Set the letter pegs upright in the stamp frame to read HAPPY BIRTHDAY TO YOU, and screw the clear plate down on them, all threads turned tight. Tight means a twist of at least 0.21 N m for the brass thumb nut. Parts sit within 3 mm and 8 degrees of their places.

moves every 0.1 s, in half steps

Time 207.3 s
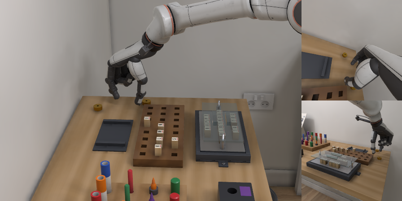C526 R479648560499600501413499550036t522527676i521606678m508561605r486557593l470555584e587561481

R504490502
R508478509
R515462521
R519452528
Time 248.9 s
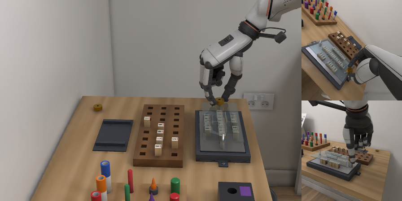C526 R547640538499600500402499482008t514546677i528587678m509563601r486559590l469557581e622541462

Rt510506498i495494498
Rt505499500i497500500
Rt503497500i499503500
Rt502495500i500504500
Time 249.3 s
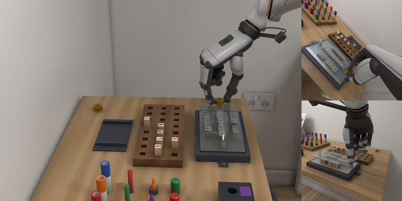C526 R547639538499600500402499482012t521543677i522590678m509563601r486559590l469557581e622541462

Rt497497500i503503500
Rt490500500i510500500
Rt483506500i515495500
Rt484509500i515492500
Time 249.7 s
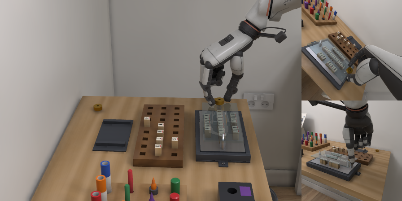C526 R547639538499600500402499482014t511542677i533591678m509563601r486559590l469557581e622541462

Rt491509499i509492499
Rt500509499i501492499l501500501
Rt505509499i495491498
Rt507508500i495492499
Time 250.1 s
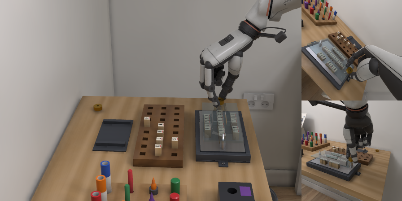C526 R547639538499600500402499482000t504553676i539581678m509563601r486559591l470557582e622541462

Rt506504500i496495499
Rt507503500i496496499
Rt509502499i495497498
Rt510502499i494497498
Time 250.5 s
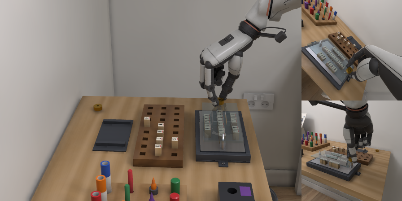C526 R547639538499600500402499482000t506551677i537582679m509563601r486559591l470557582e622541462

Rt511502499i493497498
Rt512503499i492496498
Rt511504498i492495497
Rt510506498i493494498
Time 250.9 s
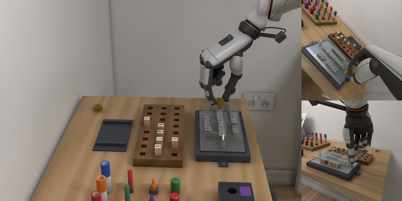C526 R547639538499600500402499482009t515545677i527588679m509563601r486559591l470557582e622541462

Rt508507498
Rt504498500i498502500
Rt502495500i500504500
Rt500496500i502504500
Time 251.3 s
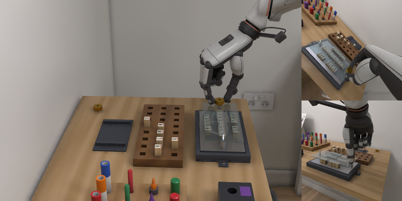C526 R547639538498600500402499482013t521542677i522590678m509563601r486559591l470557582e622541462

Rt493498500i507502500
Rt486503500i513497500
Rt483508500i516493500
Rt488510499i512491499
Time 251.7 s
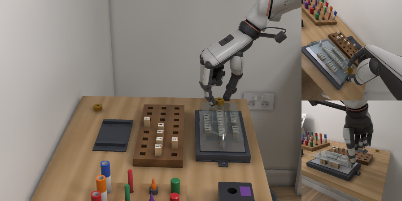C526 R547639538499600500402499482012t507543677i536589679m509563601r486559591l470557582e622541462

Rt496509499i504492499
Rt503509500i497492499
Rt506508500i494492499
Rt507504500i496495499
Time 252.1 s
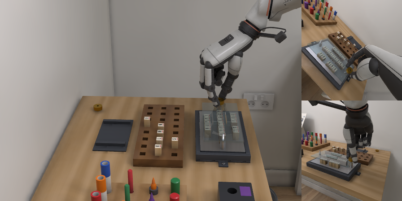C526 R547639538499600500402499482000t504553677i539581678m509563601r486559591l470557582e622541462

Ri497496498
Rt508502499i496496498
Rt509502499i494497498
Rt511501499i493497498
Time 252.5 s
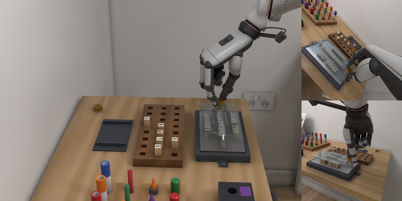C526 R547639538499600500402499482001t506551676i536583678m509563601r486559591l470557582e622541462

Rt511502499i492497498
Rt512504499i492496498
Rt511505499i493494498
Rt510507498i495493498
